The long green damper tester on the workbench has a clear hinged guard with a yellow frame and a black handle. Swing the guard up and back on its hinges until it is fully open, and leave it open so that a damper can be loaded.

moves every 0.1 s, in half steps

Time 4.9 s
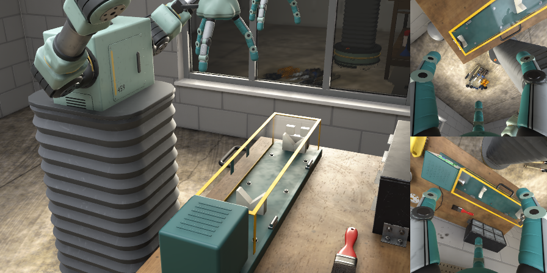C524 R506572518500600500544500590142t500418647i571541647m429541647e449529480 L546568606500600500456500410142t500582647i571459647m429459647e520533667

R496498499 L496498499
hold
Re513516496
Re518524493
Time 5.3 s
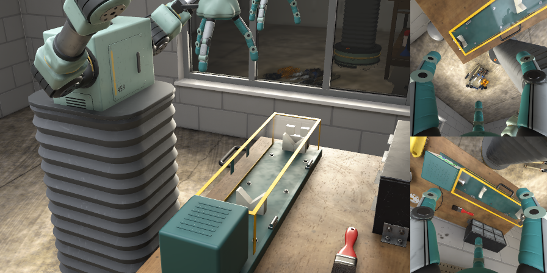C524 R506572518500600500544500590142t500418647i571541647m429541647e449530480 L546569606500600500456500410142t500582647i571459647m429459647e520533667

R495504503500496498500t500507500i494496500m506496500
R496516511499490496500t500512500i490494500m510494500
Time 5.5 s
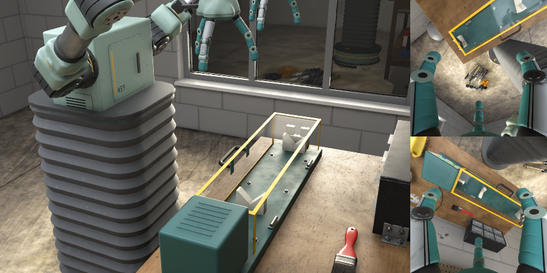C524 R506572518500600500544500590142t500419647i570541647m430541647e450532479 L546569606500600500456500410142t500582647i571459647m429459647e520533667

R493532525496480491500t500511500i490495500m510495500e519530487
R491552539492468488500t500509499i491495499m509495499
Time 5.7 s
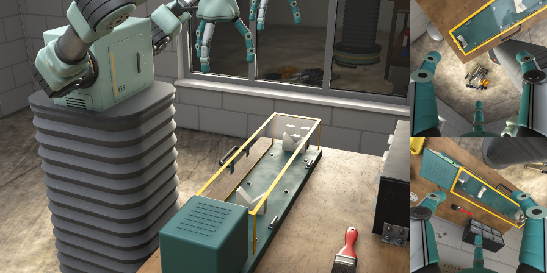C524 R506574519501600499541500591125t500429647i561535647m439535647e451533478 L546569605500600500456500410142t500582647i571459647m429459647e520533667

R489568549489458484500t500506500i491495500m509495500
R487576557487454483500t500505500i491494500m509494500
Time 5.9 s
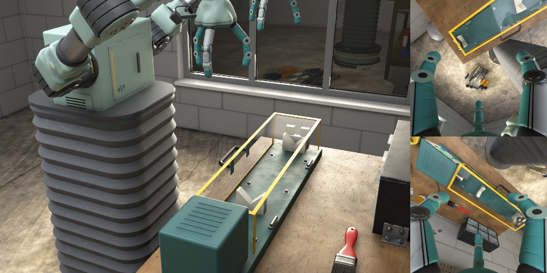C524 R505578523505600497531501595114t500434647i556532647m444532647e453536477 L546568605500600500456500410142t500582647i571459647m429459647e520533667

R487580559487452483500t500505500i490494500m510494500
R487580561487452483500t500507500i490494500m510494500
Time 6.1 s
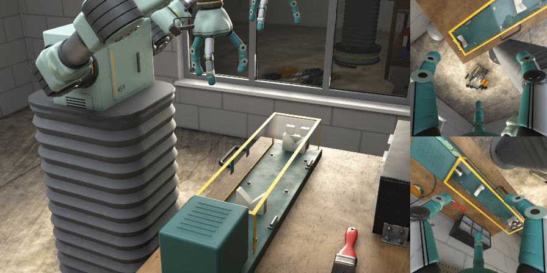C524 R505585527510599494519504598103t500437647i550529647m450529647e455539477 L546569606500600500456500410142t500582647i571459647m429459647e520533667

R487582559485450483500t500508500i490494500m510494500
R487582559483450484500t500508500i490494500m510494500
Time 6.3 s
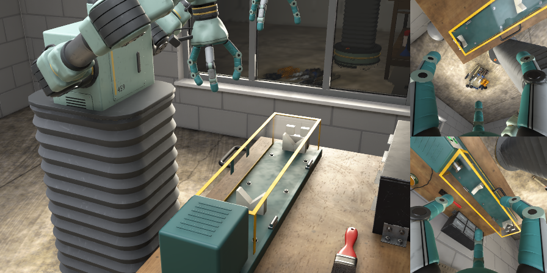C524 R504591531516598492507507600090t500442647i544525647m456525647e458542477 L546569606500600500456500410142t500582647i571459647m429459647e520533667

R487582559481452484500t500508500i490494500m510494500
R487582559480452486500t500508500i496498500m504498500
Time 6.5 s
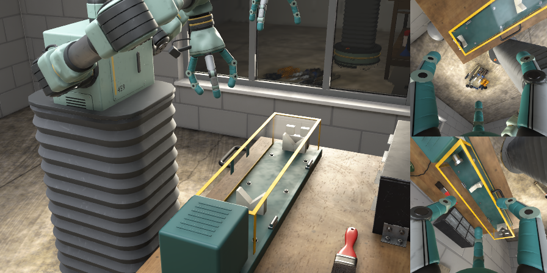C524 R504597536521597489494512599078t500447647i538522647m462522647e461544479 L546569606500600500456500410142t500582647i571459647m429459647e520533667

R487582559480452486500t500508500i495498500m505498500
R487580559478452488500t500511500
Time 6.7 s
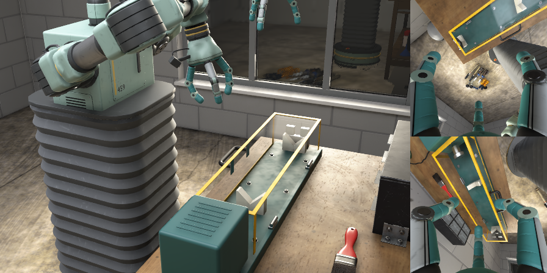C524 R503602539525596487486517598073t500451647i536521647m464521647e465546482 L546569606500600500456500410142t500582647i571459647m429459647e520533667

R487582559476452487500t500503500i495497499m505497499
R487580559476454489500t500510498i485491496m515491496
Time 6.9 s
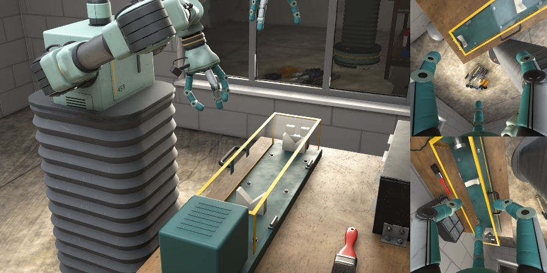C524 R503610545531594484471525593064t500458647i533519647m467519647e470547486 L546569606500600500456500410142t500582647i571459647m429459647e520533667

R487582559474454489500t500502500i499499500m501499500
R487582559474456489500t500503500i504502501m496502501
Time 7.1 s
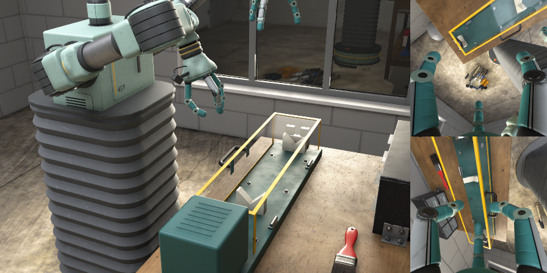C524 R502616549535592482461532586050t500462646i526515645m474515645e474548492 L546569606500600500456500410142t500582647i571459647m429459647e520533667

R487582559472456489500
R487582559471456491500
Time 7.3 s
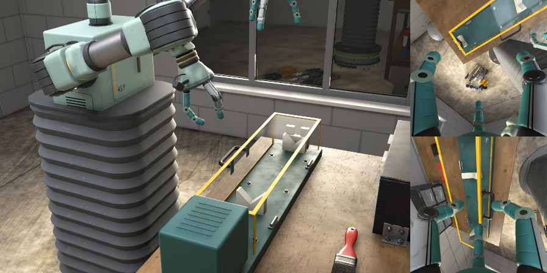C524 R502623553540589480453539579059t500461646i532518647m468518647e479549499 L546569606500600500456500410142t500582647i571459647m429459647e520533667

R487582559469456490500
R487582559469458492500
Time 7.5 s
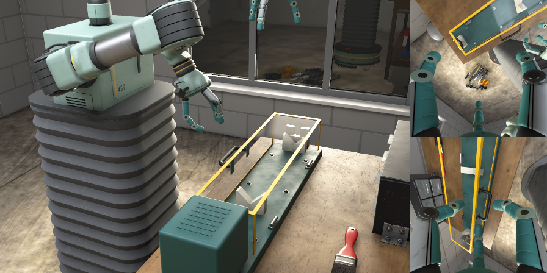C524 R501629558545587478445547569060t500462646i533519647m467519647e484551508 L546569606500600500456500410142t500582647i571459647m429459647e520533667

R487582559467458492500
R487582557465458491500
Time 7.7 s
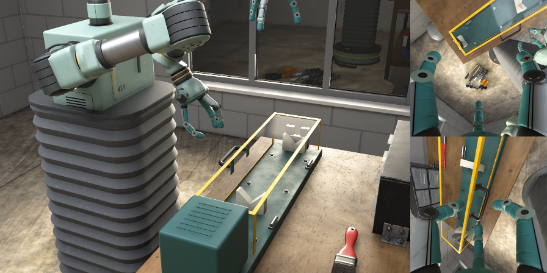C524 R501634561548584476440552561060t500462646i533519647m467519647e488553518 L546569606500600500456500410142t500582647i571459647m429459647e520533667

R490576553467462494500
R490564545472468495500e520540612
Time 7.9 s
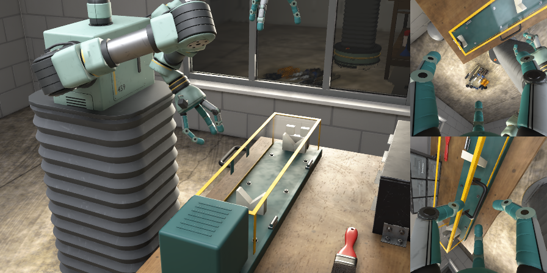C524 R500640566553581474435558549060t500462646i533519647m467519647e490555529 L546569606500600500456500410142t500582647i571459647m429459647e520533667

R492546533480478496500e511534580
R494526519488486498500e506524546
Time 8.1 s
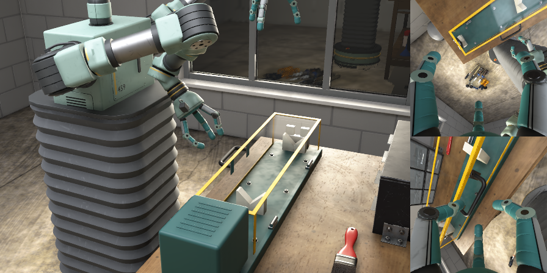C524 R500646570557578472432563537060t500462646i533519647m467519647e492558537 L546569606500600500456500410142t500582647i571459647m429459647e520533667

Re503512519
hold
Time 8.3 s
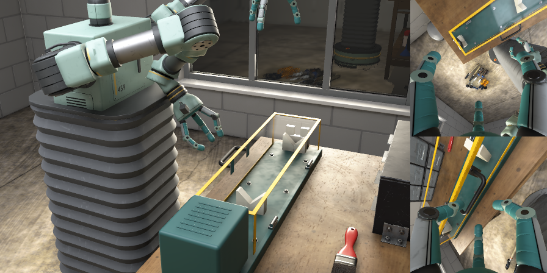C524 R500648571558577472431564534060t500462646i533519647m467519647e492559540 L546569606500600500456500410142t500582647i571459647m429459647e520533667

hold
R496498499
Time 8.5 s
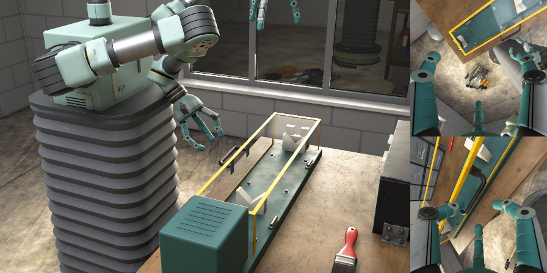C524 R500648571558577472431564534060t500462646i533519647m467519647e492559540 L546569606500600500456500410142t500582647i571459647m429459647e520533667

hold
hold
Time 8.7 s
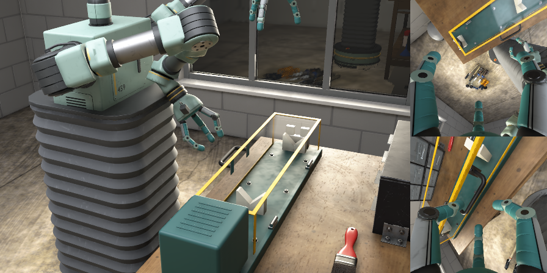C524 R500648571558577472431564534060t500462646i533519647m467519647e492560540 L546569606500600500456500410142t500582647i571459647m429459647e520533667

hold
R494496499
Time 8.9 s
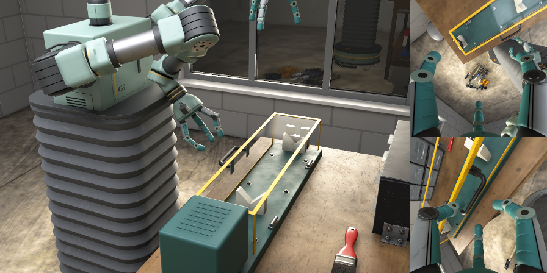C524 R500648571558577472431564534060t500462646i533519647m467519647e492560540 L546569606500600500456500410142t500582647i571459647m429459647e520533667

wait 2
R494496497
hold
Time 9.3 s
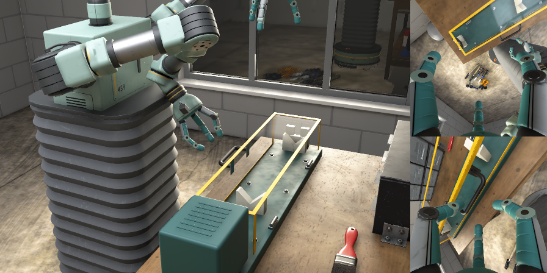C524 R499648571558577472431564534060t500462646i533519647m467519647e492559540 L546569606500600500456500410142t500582647i571459647m429459647e520533667

hold
hold
R511512494t500502500i498499500m502499500
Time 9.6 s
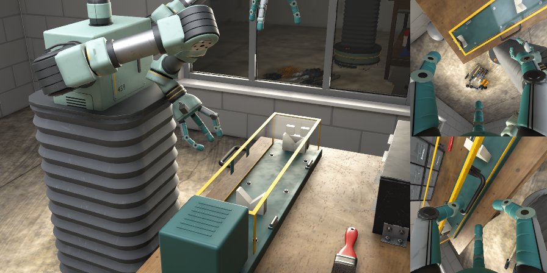C524 R499648571558577472431564534060t500462646i533519647m467519647e492559540 L546569606500600500456500410142t500582647i571459647m429459647e520533667

R525526488t500505500i496497500m504497500
R542544482i496497500m504497500
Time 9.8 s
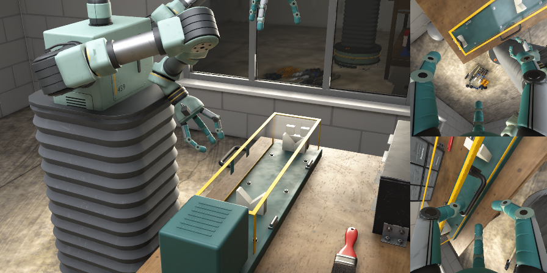C524 R501649570558577472431564534056t500464646i531518647m469518647e492560539 L546569606500600500456500410142t500582647i571459647m429459647e520533667

R551552479t500505500i496498500m504498500
R551554477t500504500i495498500m505498500
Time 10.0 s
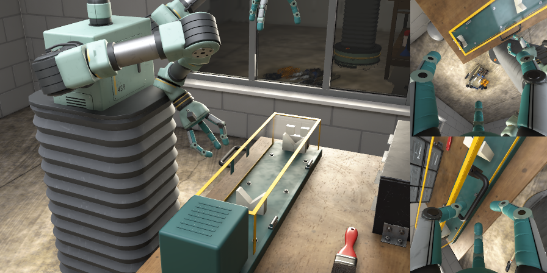C524 R506654569557577472431564534049t500468646i528516647m472516647e493563537 L546569606500600500456500410142t500582647i571459647m429459647e520533667

R547552478t500504500i496498500m504498500
R536540480t500504500i496497500m504498500
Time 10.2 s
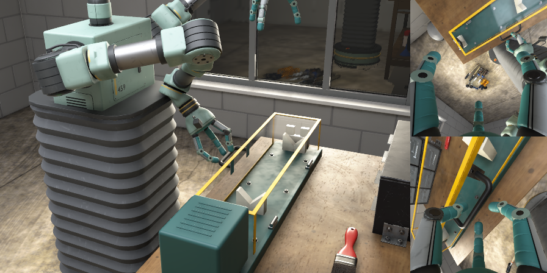C524 R510658567557577472431564534043t500470646i525515647m475515647e494566535 L546569606500600500456500410142t500582647i571459647m429459647e520533667

R525530484t500504500i496497500m504497500
R514518490t500504500i496498500m504497500
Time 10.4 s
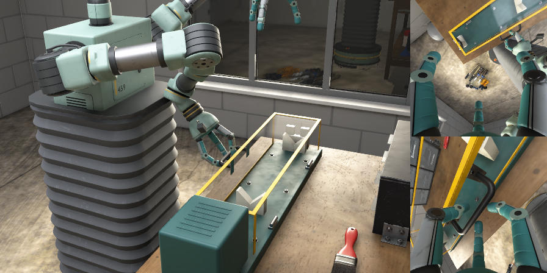C524 R512661566557577472431564534038t500473646i523513647m477513647e494569533 L546569606500600500456500410142t500582647i571459647m429459647e520533667

R507510493t500504500i495498500m504497500
Rt500504500i495498500m505498500
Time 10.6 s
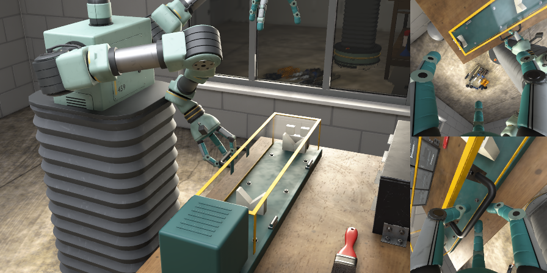C524 R512662565558577472431564534032t500475646i520512647m479512647e494570532 L546569606500600500456500410142t500582647i571459647m429459647e520533667

R502500498t500504500i496497500m505498500
R500498498t500504500i496497500m505498500
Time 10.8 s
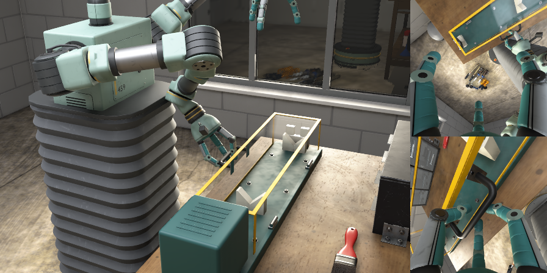C524 R513662565558577472431564534027t500478646i518510647m482511647e494570532 L546569606500600500456500410142t500582647i571459647m429459647e520533667

R498498498500502500500t500504500i496497500m504497500
Rt500504500i495498500m504497500
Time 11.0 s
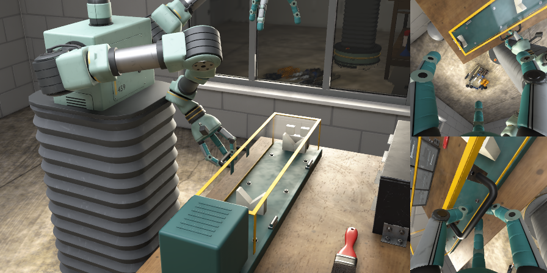C524 R513662565557577472431564534021t500480646i516509647m485509647e494570532 L546569606500600500456500410142t500582647i571459647m429459647e520533667

Rt500504500i495498500m505497500
Rt500504500i495497500m505497500
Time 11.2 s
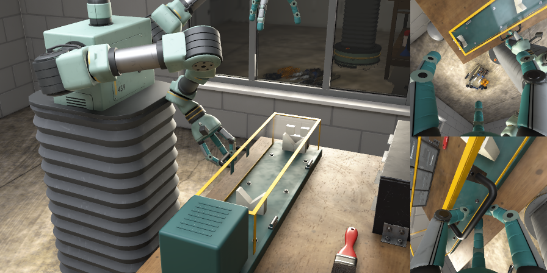C524 R513662565557577471431564534015t500483646i513508647m487507647e494570532 L546569606500600500456500410142t500582647i571459647m429459647e520533667

R498494500t500504500i495497500m505497500
R502486498t500504501i495497500m505497500
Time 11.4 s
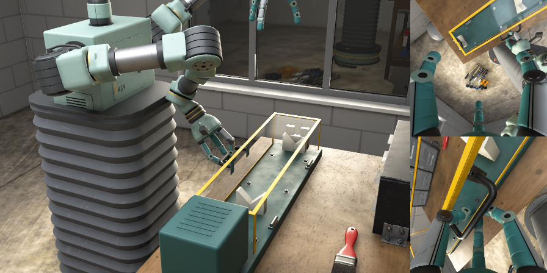C524 R513662565557577471431564534009t500485646i510506647m490506647e494570532 L546569606500600500456500410142t500582647i571459647m429459647e520533667

R507474495502500500500t500504500i495497499m505497499
R514458490502500502500t500505500i495497500m505497500
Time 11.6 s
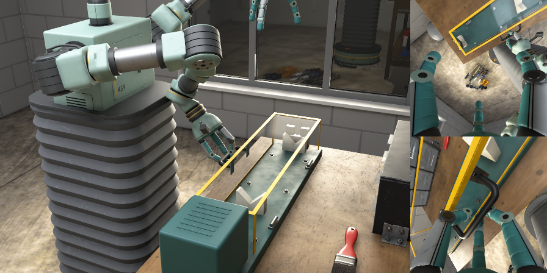C524 R513661565557577471431564534006t500487647i508506647m492506647e494569532 L546569606500600500456500410142t500582647i571459647m429459647e520533667

R521444486503500505500t500506499i495496499m505496499
R532426480503500507500t500505500
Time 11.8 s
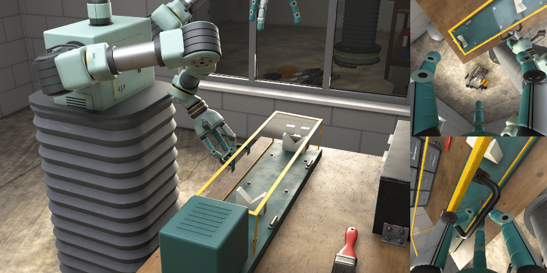C524 R515657564556578472430562535006t500492646i508509649m491509649e493567529 L546569606500600500456500410142t500582647i571459647m429459647e520533667

R543416476505500507500t500505500i497494497
R555410470504500509500t500503499i491491495m509491495
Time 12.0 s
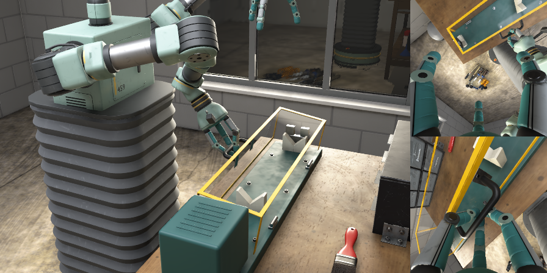C524 R517651563554580473428560535004t500495647i508509649m492509649e492563525 L545568606500600500456500410142t500582647i571459647m429459647e520533667

R566410466506500509500t500510493i480484486m520484486
R575410461506500509500t500518487i470478476m530478475 L498498498
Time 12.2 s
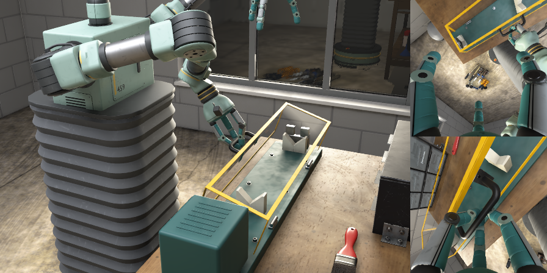C524 R522645561552582474427558536000t500496645i505507648m494507648e490559519 L546568606500600500456500410142t500582647i571459647m429459647e520533667

R582414456506500509500t500522483i467477469m534477468
R588420454506500509500t500522485m533478470
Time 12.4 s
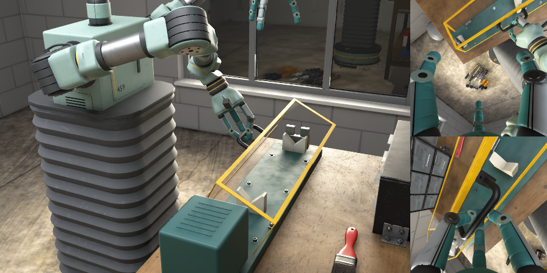C524 R528639558549583475425555537000t500497644i505506647m495506648e487555514 L546569606500600500456500410142t500582647i571459647m429459647e520533667

R593428450506500509500t500521485m533478469e476474455
R597438449506502509500
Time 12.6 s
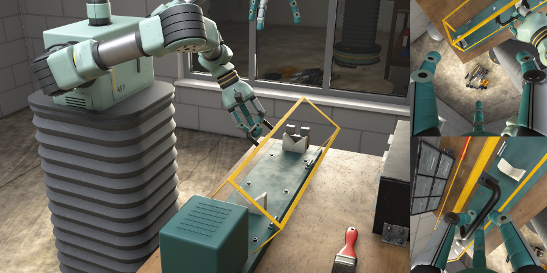C524 R534634555547585477423552537000t500497644i505506647m495505647e485553510 L546569606500600500456500410142t500582647i571459647m429459647e520533667

R601446448506502509500
R602456446506500509500
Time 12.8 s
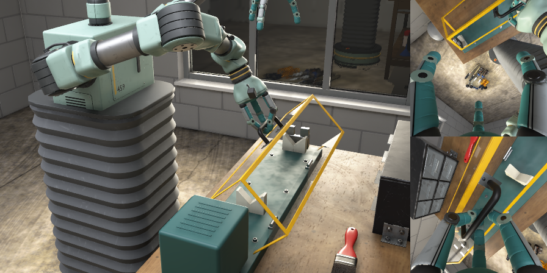C524 R542630551544587478422549539000t500497644i505505647m495505647e484552508 L546568606500600500456500410142t500582647i571459647m429459647e520533667

R602466446504500509500
R597476449504500509500
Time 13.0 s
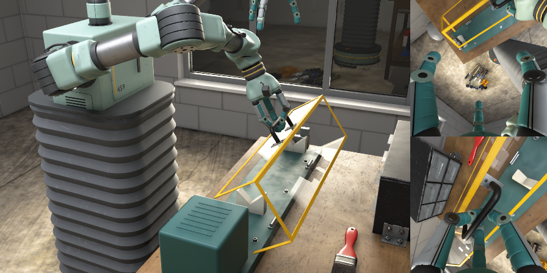C524 R549628547542588479421547539000t500497644i505505647m495505647e484553506 L546569606500600500456500410142t500582647i571459647m429459647e520533667

R590484452505500507500
R579490458505500507500
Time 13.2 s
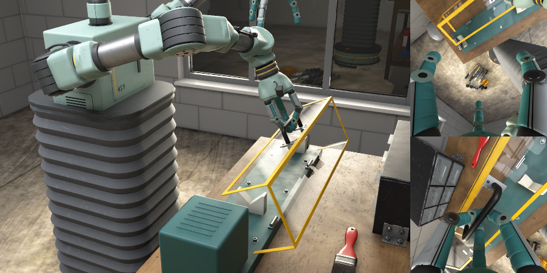C524 R556627544539590480420544540000t500497644i505505647m495505647e485555507 L546569606500600500456500410142t500582647i571459647m429459647e520533667

R568494462
R555498468503500505500
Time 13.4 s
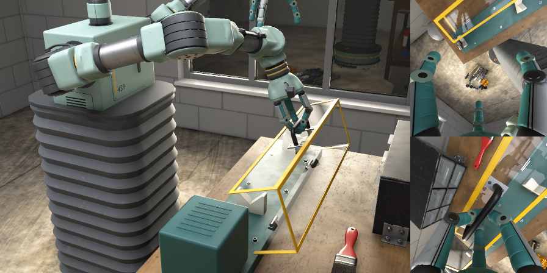C524 R561627542538591481419542540000t500496644i505505647m495505647e486557508 L546569606500600500456500410142t500582647i571459647m429459647e520533667

R544498474
R534500480502500502500
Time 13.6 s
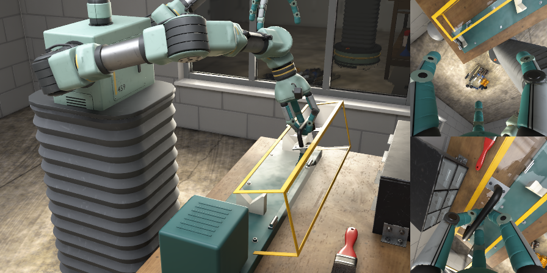C524 R564628540537591482418541540000t500496644i505505647m495505647e487559509 L546569606500600500456500410142t500582647i571459647m429459647e520533667

R526500482
R521498486
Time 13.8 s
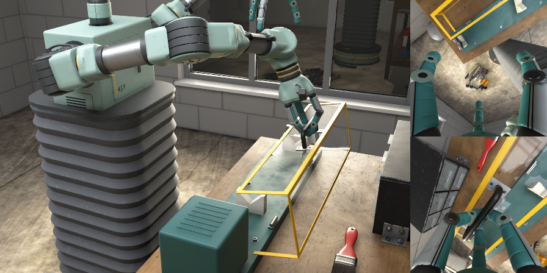C524 R566628539536591482418540540000t500496644i505505647m495505647e488560509 L546569606500600500456500410142t500582647i571459647m429459647e520533667

R514498488
hold
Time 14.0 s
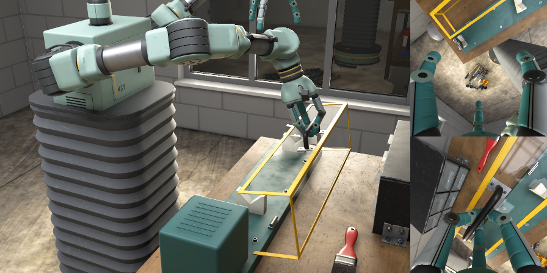C524 R567628538536592482418540540000t500497644i505505647m495505647e488561510 L546569606500600500456500410142t500582647i571459647m429459647e520533667

hold
hold
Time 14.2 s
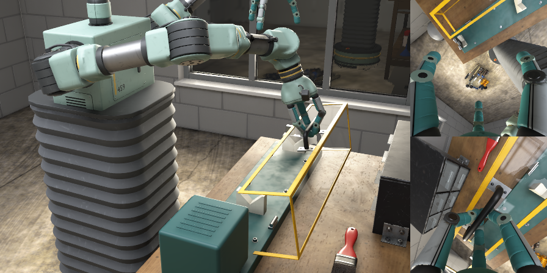C524 R567628538536591482418540540000t500497644i505505647m495505647e488561510 L545568606500600500456500410142t500582647i571459647m429459647e520533667

hold
R496496497
R490494500t500513490i475483478m525483477
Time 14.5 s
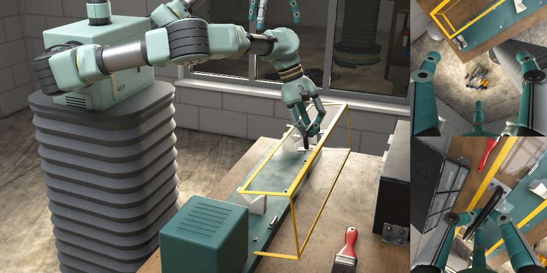C524 R567628538536591482418541540000t500497644i505505647m495505647e488561510 L546568606500600500456500410142t500582647i571459647m429459647e520533667

R487494502t500490500i500497494m501497494
R487494504t500473502i522511499m478511499
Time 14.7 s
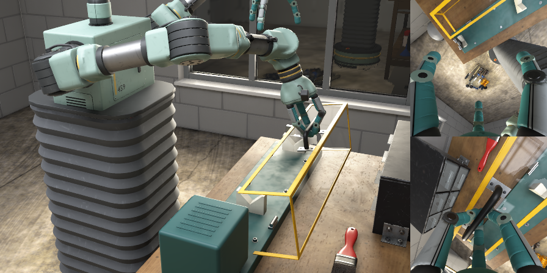C524 R567628538536591482418541540000t500495644i505504647m494504647e488561510 L546569606500600500456500410142t500582647i571459647m429459647e520533667

R487492504t500469502i529516500m471516500
R485490505t500473502i529517502m470517501
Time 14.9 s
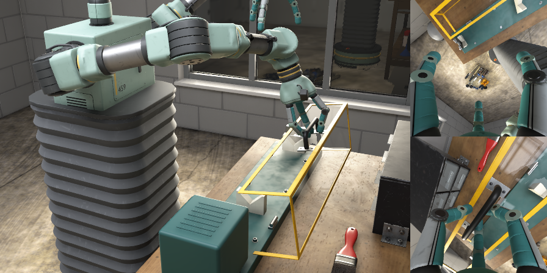C524 R567628539537591482418541540034t500473646i520512646m479512646e488560509 L546569605500600500456500410142t500582647i571459647m429459647e520533667

R483486505i516509501m484509501
R483480505i506503500m494504500
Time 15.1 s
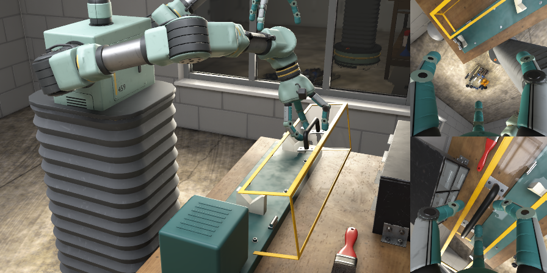C524 R566627539537591482418541540064t500460647i534520646m465520646e487559509 L546569606500600500456500410142t500582647i571459647m429459647e520533667

R480470506
R476458508
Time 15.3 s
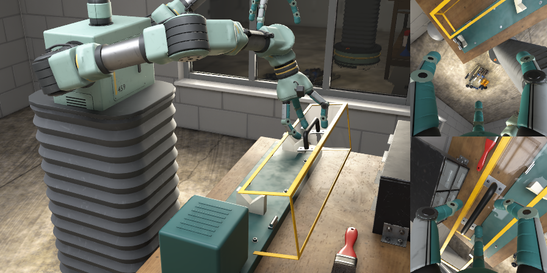C524 R565626540537591482418541540067t500458647i536521646m464521647e487558509 L546568606500600500456500410142t500582647i571459647m429459647e520533667

R471440511
R461424513
